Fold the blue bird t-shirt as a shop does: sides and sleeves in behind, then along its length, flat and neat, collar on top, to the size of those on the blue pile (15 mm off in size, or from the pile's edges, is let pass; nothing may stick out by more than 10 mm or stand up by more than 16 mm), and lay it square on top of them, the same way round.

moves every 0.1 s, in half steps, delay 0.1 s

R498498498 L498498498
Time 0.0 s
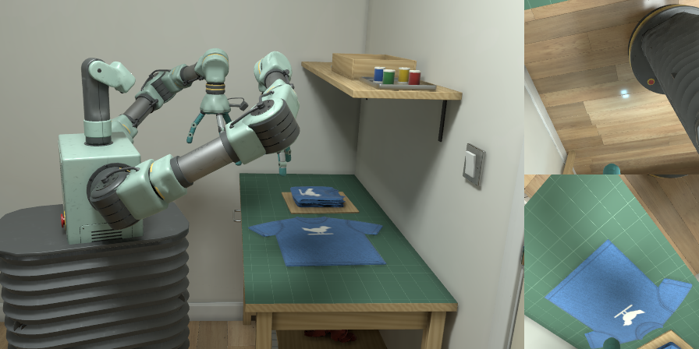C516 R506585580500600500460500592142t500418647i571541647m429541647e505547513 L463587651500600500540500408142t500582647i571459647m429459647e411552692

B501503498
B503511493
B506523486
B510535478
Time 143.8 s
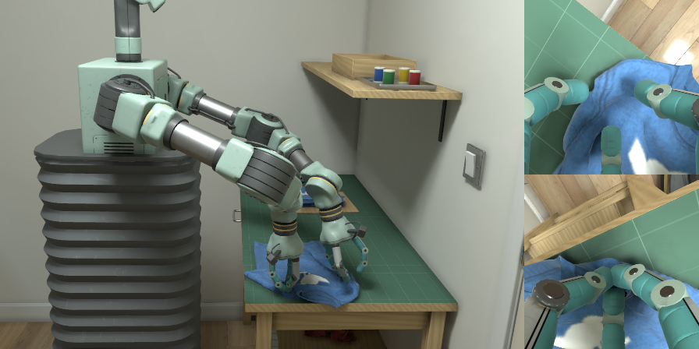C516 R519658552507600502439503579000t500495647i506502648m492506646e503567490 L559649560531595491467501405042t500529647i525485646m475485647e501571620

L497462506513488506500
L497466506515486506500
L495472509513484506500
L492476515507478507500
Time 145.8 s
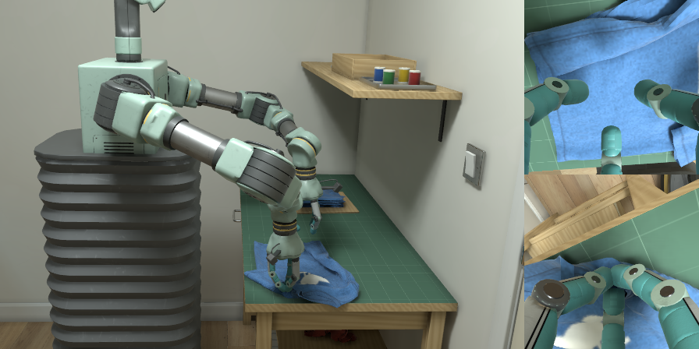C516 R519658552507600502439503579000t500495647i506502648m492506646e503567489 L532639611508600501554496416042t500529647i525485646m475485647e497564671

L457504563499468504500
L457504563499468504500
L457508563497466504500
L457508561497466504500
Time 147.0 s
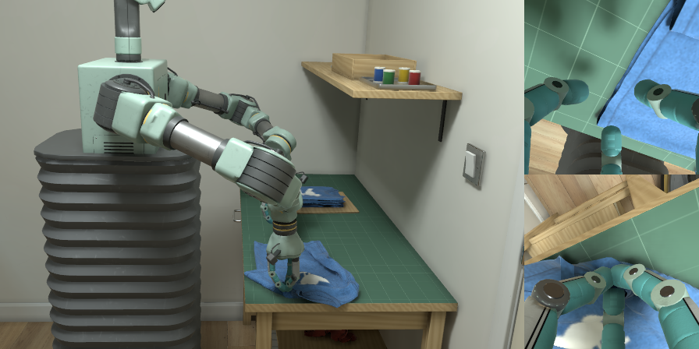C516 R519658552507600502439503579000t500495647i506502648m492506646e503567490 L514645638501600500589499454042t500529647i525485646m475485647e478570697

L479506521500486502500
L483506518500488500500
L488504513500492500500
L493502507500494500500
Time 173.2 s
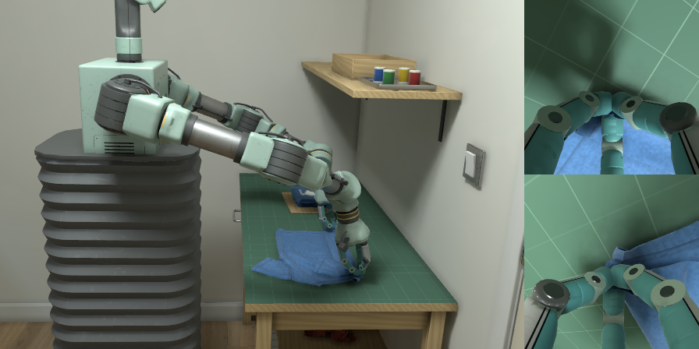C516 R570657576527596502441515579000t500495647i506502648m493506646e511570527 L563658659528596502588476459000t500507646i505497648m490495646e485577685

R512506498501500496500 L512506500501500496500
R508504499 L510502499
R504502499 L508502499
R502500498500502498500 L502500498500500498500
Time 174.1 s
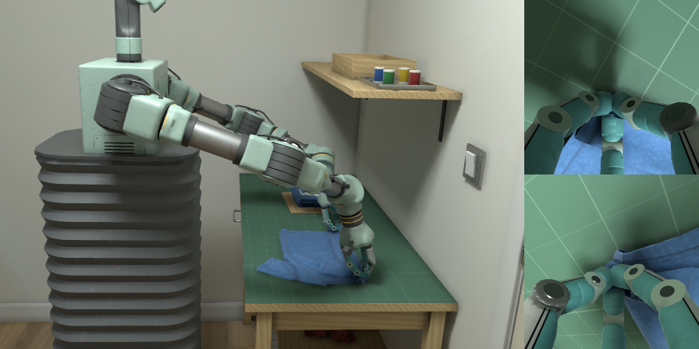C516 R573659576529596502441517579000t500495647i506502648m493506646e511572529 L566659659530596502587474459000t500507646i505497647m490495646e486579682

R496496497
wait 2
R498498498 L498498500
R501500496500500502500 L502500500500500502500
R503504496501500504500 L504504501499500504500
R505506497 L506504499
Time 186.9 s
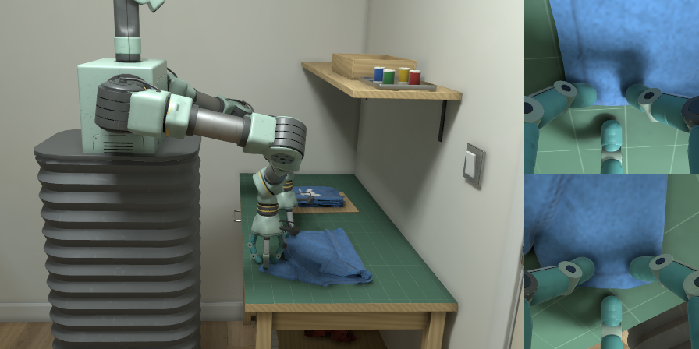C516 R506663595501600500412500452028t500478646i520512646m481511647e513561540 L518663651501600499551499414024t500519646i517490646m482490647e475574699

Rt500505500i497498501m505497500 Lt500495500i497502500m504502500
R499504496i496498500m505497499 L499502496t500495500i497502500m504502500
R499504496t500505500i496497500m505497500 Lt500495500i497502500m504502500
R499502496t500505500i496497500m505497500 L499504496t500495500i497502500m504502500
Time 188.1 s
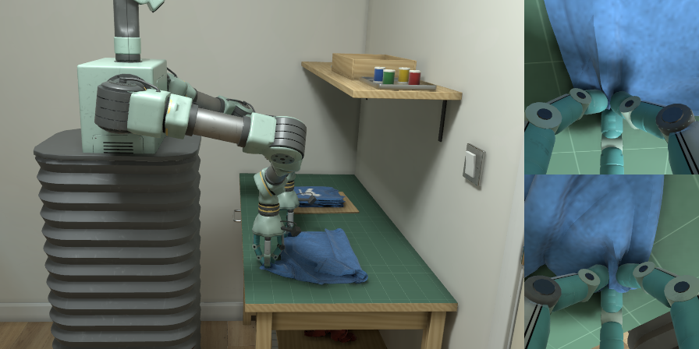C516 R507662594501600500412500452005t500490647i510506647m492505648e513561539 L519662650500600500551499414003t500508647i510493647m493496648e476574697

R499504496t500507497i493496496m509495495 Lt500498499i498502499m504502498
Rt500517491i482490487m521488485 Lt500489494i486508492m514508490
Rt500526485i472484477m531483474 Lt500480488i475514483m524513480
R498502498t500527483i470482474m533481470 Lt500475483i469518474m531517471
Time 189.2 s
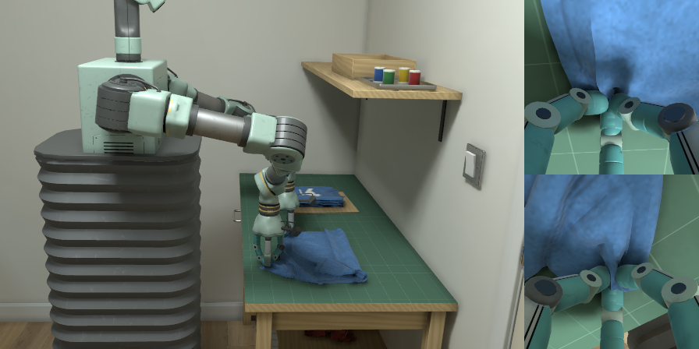C516 R507662594500600500412500452002t500492646i509506647m493505648e513560539 L519662650500600500551500414000t500506646i509494646m496497647e476574697

R494476501 L496476501
R490470503 L494470501500502500500
R486468502500502500500 L492470501
R481470503500504500500 L490474503500504500500
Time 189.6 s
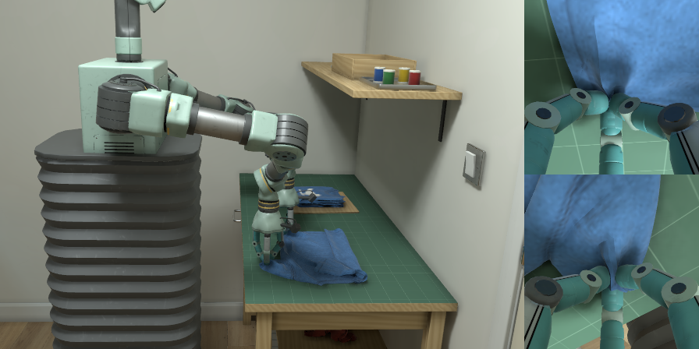C516 R506659595500600500412500453002t500492646i509506647m493505648e514558539 L519659650500600499550499413000t500506646i509494646m496497647e475572699

R479474505500504500500 L487478504500504500500
R477480509500506500500 L485482506500506500500
R470484510500506500500 L481484507502506500500
R466486511500506500500 L477488507502506500500
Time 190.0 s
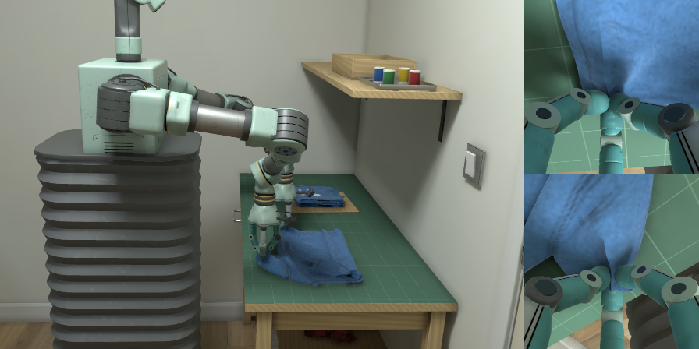C516 R502655596500600499410500456002t500492646i509506647m493505648e514556540 L517656651500600499548499412000t500506646i509494646m496497647e474570701

R464488511500506500500 L475490509500506500500
R462490511500506500500 L475492509500506500500
R462492513500506500500 L475492509500506500500
R460492513500506500500 L475492509500506500500
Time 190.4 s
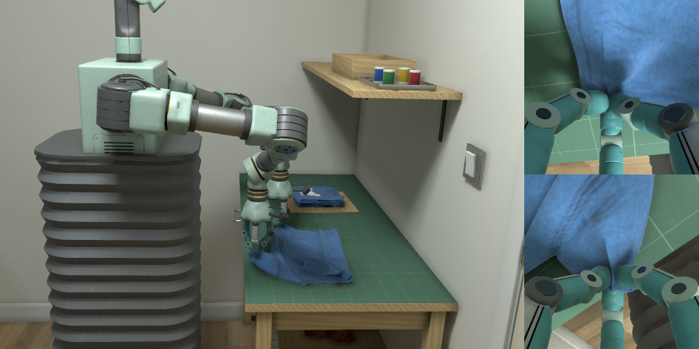C516 R497653598500600499409500459002t500492646i509506647m493505648e513556543 L513655653500600499544499410000t500506646i509494646m496497647e471568704

R464492513500506500500 L477492509500506500500
R464492511500508500500 L477494509500508500500
R466492511 L477494507500508500500
R466492511502506500500 L477494509500506500500
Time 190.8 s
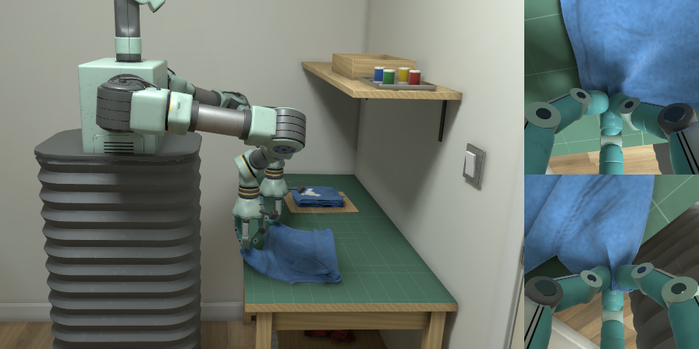C516 R491652601500600499407500463002t500492646i509506647m494505648e513557546 L509654655500600499541499409000t500506646i509494646m496497647e469567706

R468492512502506500500 L477494507500506500500
R468492512500508500500 L479496507500506500500
R470492512500506500500 L479496507500506500500
R472494510500506500500 L483496506502506500500
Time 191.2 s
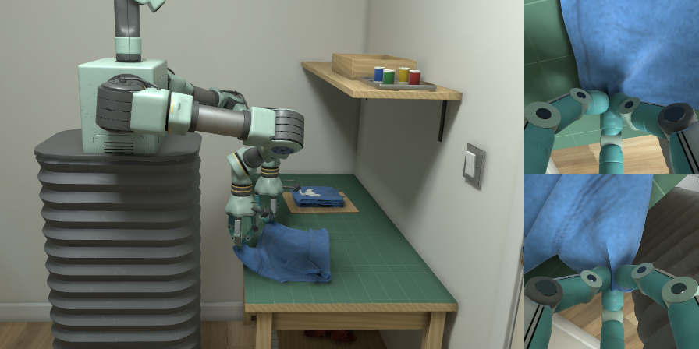C516 R485651603500600500406500466002t500492646i509506647m493505648e512558549 L506653656500600499537499407000t500506646i509494646m496497647e466567709

R477496509 L485496506
R481496505500504500500 L488496502500504500500
R486496502 L490498503
R492496501 L494498501500502500500
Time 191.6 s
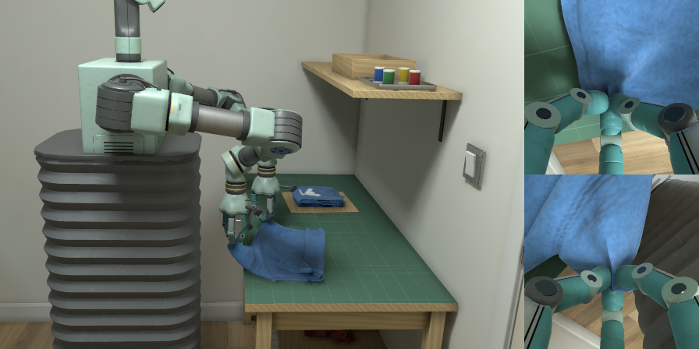C516 R482651605500600500405500469002t500492646i509506647m493505648e511558551 L503653657500600500535500406000t500506646i509494646m496497647e465566710

hold
L498496498
hold
hold
hold
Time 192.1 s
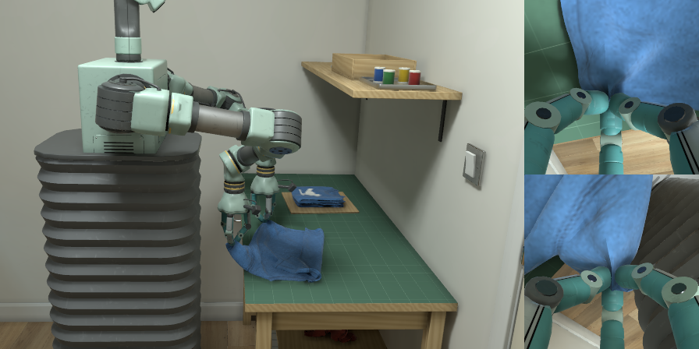C516 R481651605500600500405500469002t500492646i509506647m493505648e511558551 L503653658500600500534500406000t500506646i509494646m496497647e465566710

R498498498
hold
R498500498
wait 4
R498496498
hold
hold
hold
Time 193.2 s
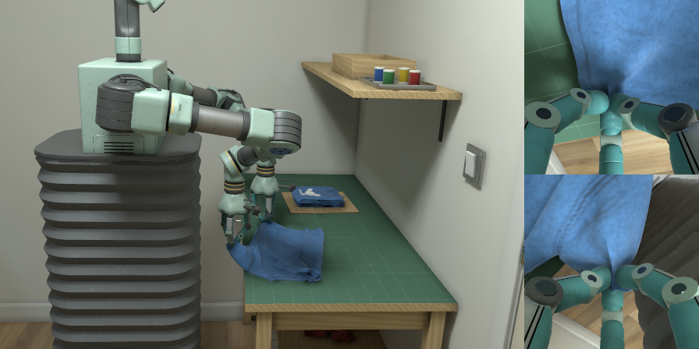C516 R481651605500600500405500469002t500492646i509507647m493505648e511559551 L503653658500600500534500406000t500506646i509494646m496497647e465566710

R498498498
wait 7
R503494496 L500496498
R508490497502500502500 L502496498500500502500
R517484496501500504500 L505494497501500504500
R521480495501500506500 L508492497501500504500
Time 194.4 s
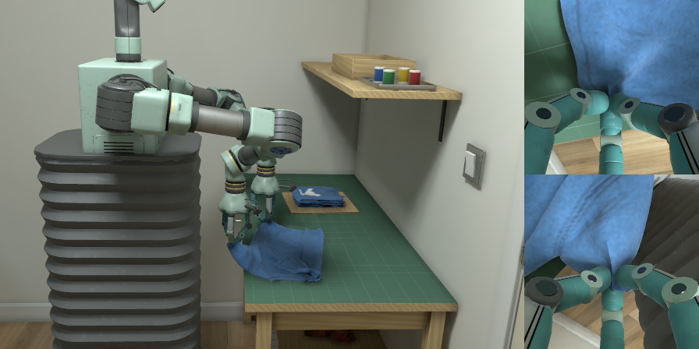C516 R483650605499600500405499469002t500492646i509507647m493505648e512558550 L503653658499600500534500406000t500506646i509494646m496497647e465566709

R527476494501500506500 L511490495501500506500
R533474492501500508500e510474473 L513490496501500508500
R539472493503500510500 L515490496503500510500
R544474492503500510500 L517490494503500510500
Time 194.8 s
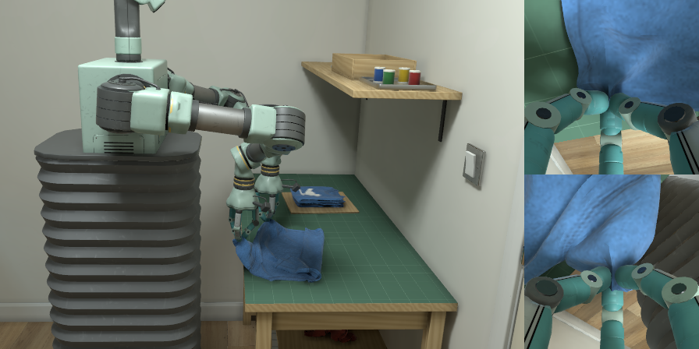C516 R488646604494600501405495469002t500492646i509507647m493505648e513554546 L506652657494600500534502406000t500506646i509494646m496497647e468565707

R546478490503500510500 L517492496503500510500
R546480490502500512500 L519494495503500510500
R544484492502500512500 L517496496502500512500
R544486492502500512500 L519496497502500512500
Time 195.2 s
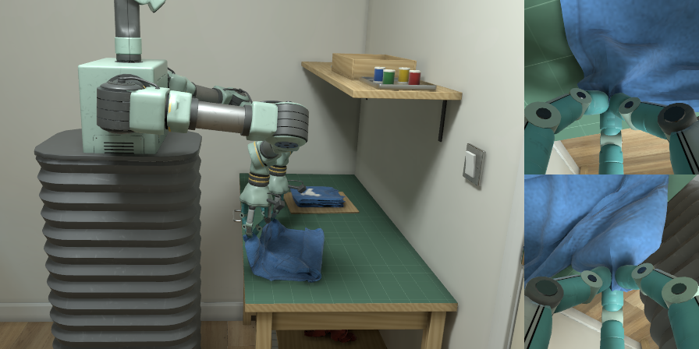C516 R496643603487599502406488469002t500492646i509507647m493505648e514552540 L509651657488599502534506406000t500506646i509494646m496497647e473565704

R544488492502500512500 L519496497502500512500
R544490492502500512500 L519496495502500512500
R544492492502500512500 L519496495502500512500
R544498490502500512500 L517498494502500514500
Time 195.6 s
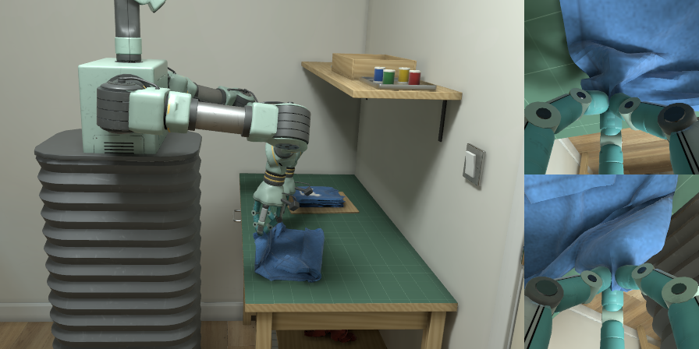C516 R505641602479598503407481469002t500492646i509507647m493505648e514553537 L513651656479598503533510406000t500506646i509494646m496497647e478564700

R546502490502500512500 L517500496502500514500
R546508490502500512500 L519504495502500512500
R545512492502500512500 L519506495502500512500
R544518492502500512500 L519508495502500512500
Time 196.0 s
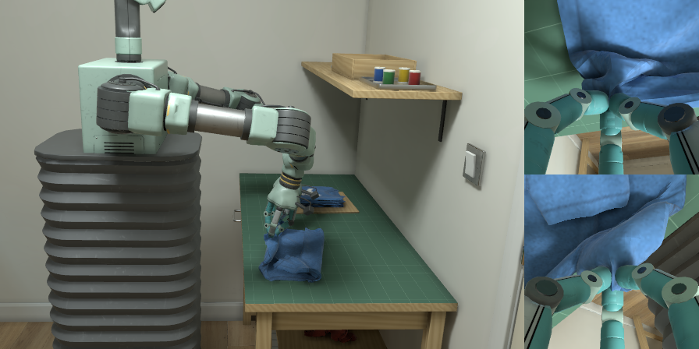C516 R512643601472596504408475469002t500492646i509507647m493505648e514555536 L516652656472596504533513406000t500506646i509494646m496497647e483565694

R541520494502500512500 L517508496502500512500
R537522493502500512500i470481474 L515508496503500510500
R531524494501500510500 L513510496503500510500
R529524494501500508500 L511510495501500508500
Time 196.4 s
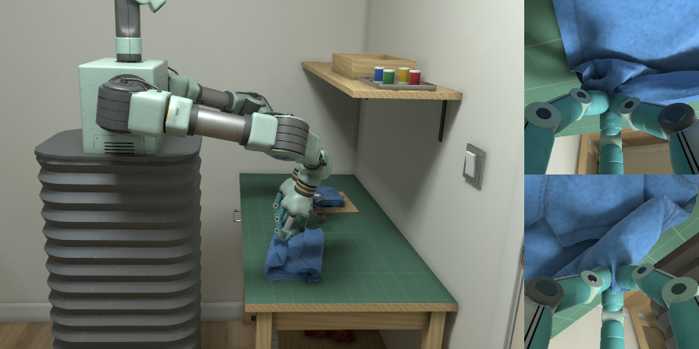C516 R519647600465593505411468468002t500493646i509507647m493505648e513560539 L518654655465594505531517407000t500506646i509494646m496497647e487566688

R525526493501498508500 L508510497501500508500
R521526493501500506500 L506508497501500508500
R517526494501500506500 L506508497
R511522495501500504500 L505506497501500506500
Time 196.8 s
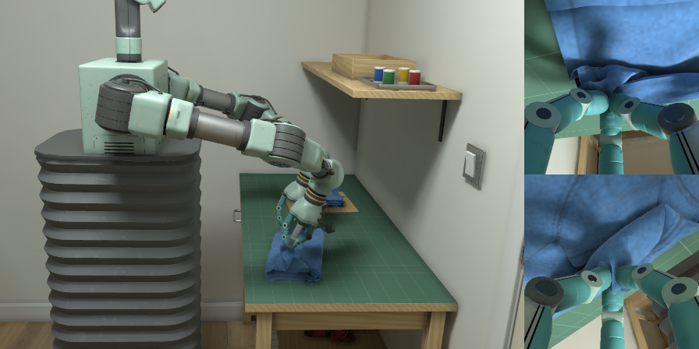C516 R523652599460592506412464468002t500493646i509507647m493505648e511565543 L520656655460592505531519407000t500506646i509494646m496497647e490568684

R508516497501500504500 L502504498501500504500
R503512496 L500502498
hold
hold
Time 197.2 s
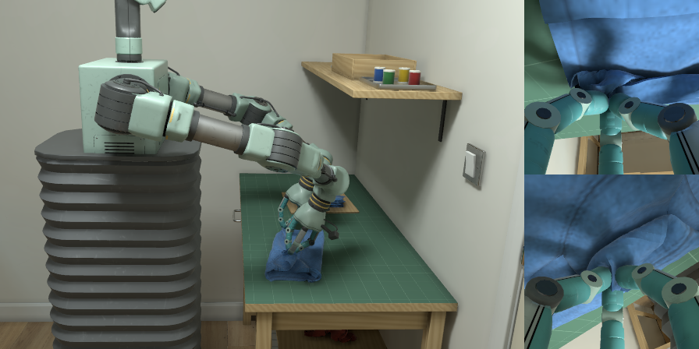C516 R525655599458591506413462468002t500493646i509507647m493505648e510568546 L521657655458591506530520407000t500506646i509494646m496497647e491569681

R498498498500500500500
hold
hold
hold
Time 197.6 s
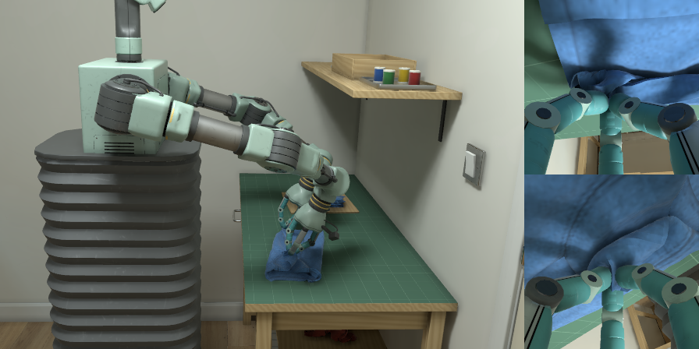C516 R525655600458591506413462468002t500493646i509507647m493505648e510568546 L521657655459591506530520407000t500506646i509494646m496497647e491569681

hold
hold
R495496495
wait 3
R494498497 L496498499
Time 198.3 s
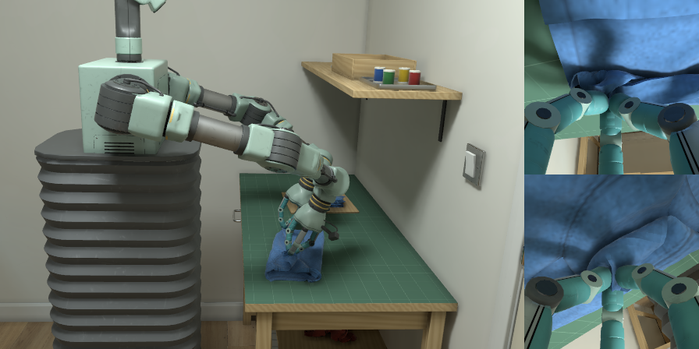C516 R525655599458591506413462468002t500493646i509507647m493505648e510568546 L521657655459591506530520407000t500506646i509494646m496497647e491569681

R491502495500500502500 L494500499
R487506494 L490502501
R483508492501500504500 L488504502
R483510492501500504500 L488504502
R483510492 L488506502
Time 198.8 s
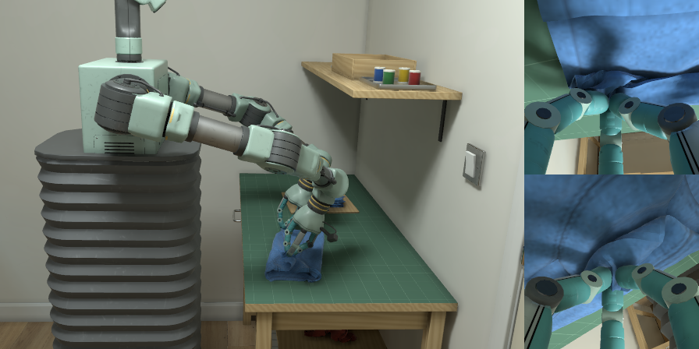C516 R523656599457590506414461468002t500493646i509507647m493505648e510570545 L520658656459591506530520407000t500506646i509494646m496497647e490569683

R485508494 L488504500
R487506494500500502500 L490502501
L492500501
hold
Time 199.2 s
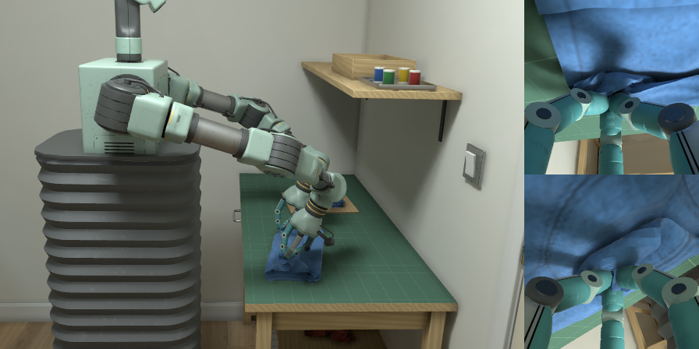C516 R521658598456589506414460468002t500493646i509507647m493505648e510571544 L518659656459591506530520407000t500506646i509494646m496497647e489570683

hold
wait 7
R496492497 L498494498
R494486497500500498500 L498492498
R492476499 L496486497500500498500
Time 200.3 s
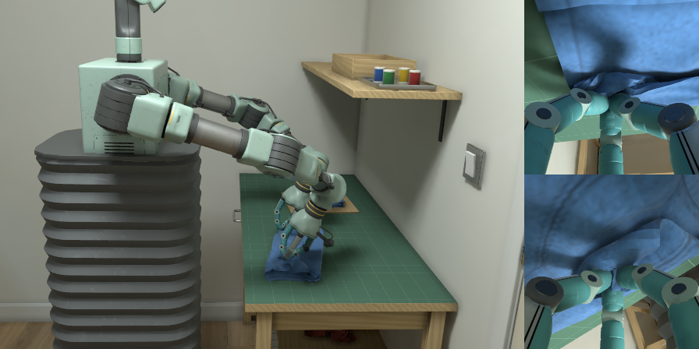C516 R521658598455589506415459468002t500493646i509507647m493505648e510571544 L518659656459591506530520407000t500506646i509494646m496497647e489570684

R490470501501500496500 L494484499501500496500
R486464500499500494500 L492480499499500494500
R482462502499500494500 L492480499499500494500
R477462503499500494500 L490480497499500492500
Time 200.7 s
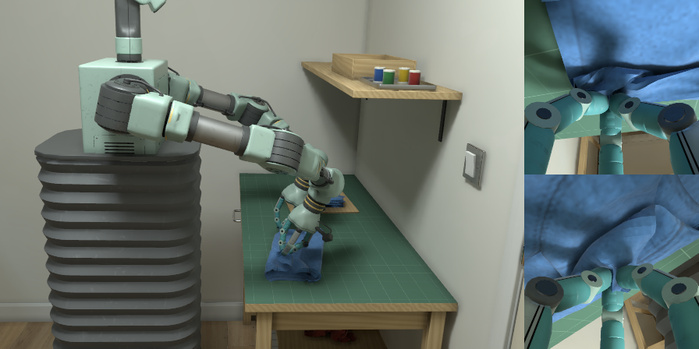C516 R519653598458590506414462468002t500493646i509507647m493505648e512566541 L517657656461592505531519407000t500506646i509494646m496497647e488568687

R475466503499500494500 L488482498499500492500
R473472504499500492500 L488484498499500492500
R471476504 L486486498499500494500
R465482503499500492500 L484490498499500494500
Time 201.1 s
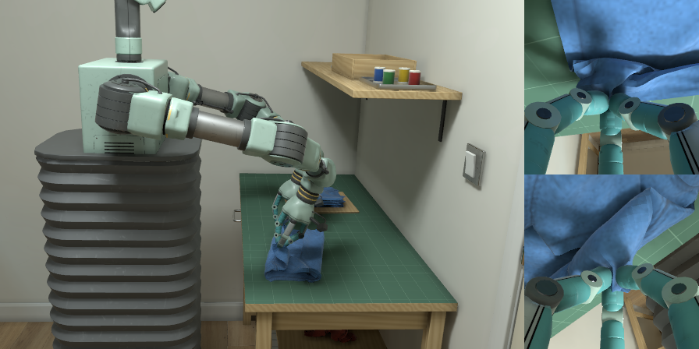C516 R516648599462592505412465468002t500492646i509507647m493505648e513561538 L516654656465594505532517407000t500506646i509494646m496497647e485566691

R459486502499500492500 L482492500499500494500
R451490505499500490500 L478494501499500492500
R445492507499500490500 L473496502
R443492506499500490500 L469496502499500494500
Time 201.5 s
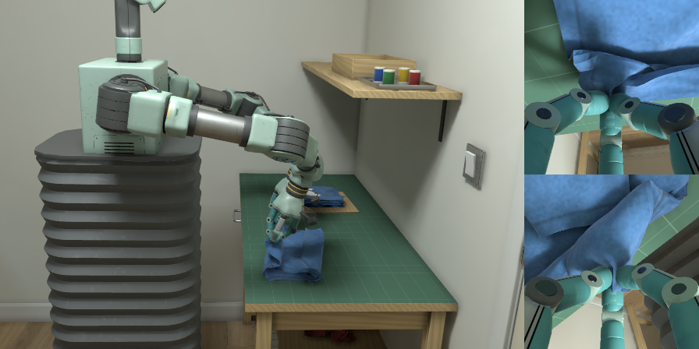C516 R508646601467594505410470468002t500492646i509507647m493505648e514559536 L513654657469595504532515406000t500506646i509494646m496497647e482565695

R445494505499500490500 L471496502499500494500
R453494502499500490500 L476496501499500492500
R465496501499500492500 L484496500
R486500500498498498500 L494498499
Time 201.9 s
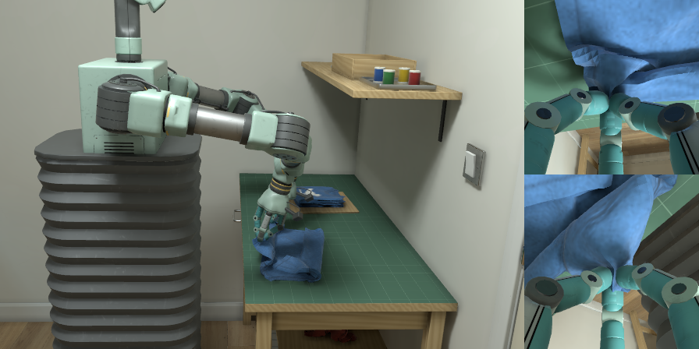C516 R500646601472596504408475468002t500492646i509507647m493505648e514557536 L509654657473596504533513406000t500506646i509494646m496497647e478565699

R503504496499500504500 L504500499502500502500
R517508494501500508500 L511502495501500506500
R525510493503500508500 L515504494501500510500
R529510494503500510500 L519502495501500510500
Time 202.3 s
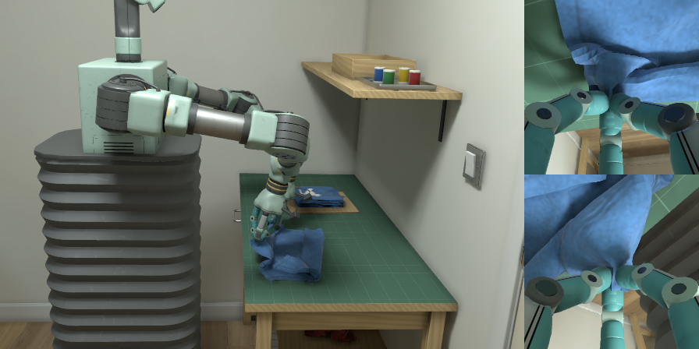C516 R501647601471595504409473468002t500492646i509507647m493505648e514559536 L510654657471596504533514406000t500506646i509494646m496497647e480566696

R531508492503500510500 L519502495503500510500
R533506492502500512500 L519500497503500510500
R533506494502500512500 L519500495503500510500
R531508494500500512500 L519500497503500510500
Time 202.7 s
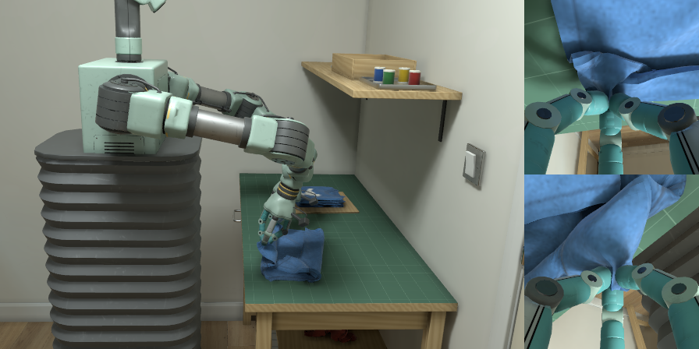C516 R507649600464593505411468468002t500492646i509507647m493505648e513562536 L513655657465594505532517407000t500506646i509494646m496497647e485566691

R529510494500500512500 L517502496503500510500
R525512493501500510500 L515504496501500508500
R523514493503500510500 L513504496501500508500
R521516495503500508500 L511506493501500508500
